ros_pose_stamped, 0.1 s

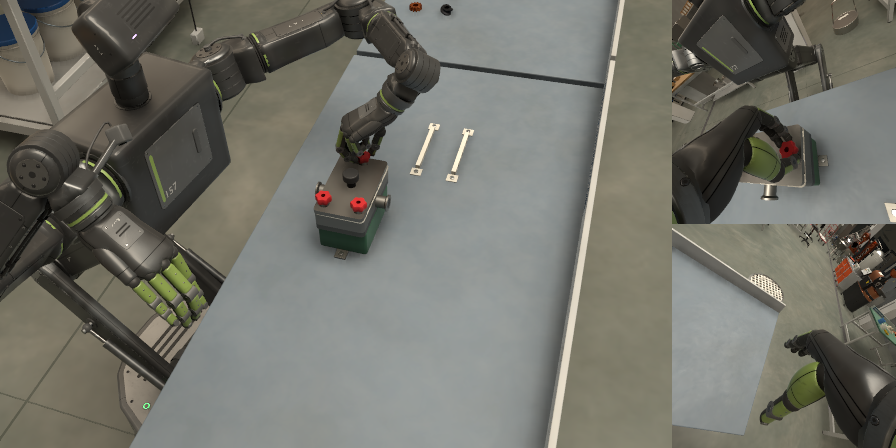R 379 -356 355, 0 0 -100, 100 0 0, 96, tips 15 -12 123, 21 106 124, 4 106 125, -13 107 122, -28 104 102. L 368 219 137, -1 1 -100, 84 54 0, 21, tips 22 -29 124, 23 -66 126, 5 -64 125, -10 -43 56, -22 -42 51. Base. Camera 916 -759 1092, -38 59 -72, 88 48 -7
right_pose: {position: {x: 0.3786, y: -0.3565, z: 0.3551}, orientation: {x: -0.707, y: -0.707, z: 0.000, w: 0.001}}
right_gripper: {position: 0.0960}
right_thumb: {thumb_x: 0.0150, thumb_y: -0.0120, thumb_z: 0.1231}
right_index: {index_x: 0.0211, index_y: 0.1056, index_z: 0.1242}
right_middle: {middle_x: 0.0040, middle_y: 0.1063, middle_z: 0.1253}
right_ring: {ring_x: -0.0125, ring_y: 0.1067, ring_z: 0.1216}
right_little: {little_x: -0.0281, little_y: 0.1044, little_z: 0.1022}
left_pose: {position: {x: 0.3679, y: 0.2189, z: 0.1371}, orientation: {x: -0.480, y: -0.877, z: -0.002, w: 0.006}}
left_gripper: {position: 0.0209}
left_thumb: {thumb_x: 0.0217, thumb_y: -0.0288, thumb_z: 0.1239}
left_index: {index_x: 0.0230, index_y: -0.0655, index_z: 0.1257}
left_middle: {middle_x: 0.0051, middle_y: -0.0638, middle_z: 0.1250}
left_ring: {ring_x: -0.0101, ring_y: -0.0432, ring_z: 0.0558}
left_little: {little_x: -0.0221, little_y: -0.0417, little_z: 0.0507}
base: {forward: 0.0000, left: 0.0000, turn_left: 0.000}

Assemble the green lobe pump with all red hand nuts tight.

right_pose: {position: {x: 0.3782, y: -0.3556, z: 0.3556}, orientation: {x: -0.707, y: -0.707, z: 0.000, w: 0.001}}
right_thumb: {thumb_x: 0.0149, thumb_y: -0.0120, thumb_z: 0.1231}
left_pose: {position: {x: 0.3683, y: 0.2200, z: 0.1375}, orientation: {x: -0.494, y: -0.870, z: -0.002, w: 0.005}}
left_gripper: {position: 0.0051}
left_thumb: {thumb_x: 0.0122, thumb_y: -0.0589, thumb_z: 0.1108}
left_index: {index_x: 0.0210, index_y: -0.0463, index_z: 0.1188}
left_middle: {middle_x: 0.0053, middle_y: -0.0493, middle_z: 0.1185}
left_ring: {ring_x: -0.0104, ring_y: -0.0425, ring_z: 0.0561}
left_little: {little_x: -0.0214, little_y: -0.0417, little_z: 0.0514}
base: {forward: 0.0002, left: -0.0001, turn_left: 0.000}
